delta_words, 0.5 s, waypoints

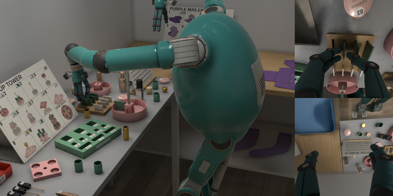R 51 603 2167, 0 100 0, -37 1 -93, 126, tips 0 -75 146, 12 74 147, -12 74 147. L -323 859 1851, 16 98 -7, 37 0 93, 12, tips 0 15 145, 12 -14 147, -12 -14 147. Base. Camera 914, -2 42 91, 100 4 0

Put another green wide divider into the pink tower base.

R right 0 L left 1 down 1 tipaway 0 close 10t500495500i500507500m500507500 B500500500
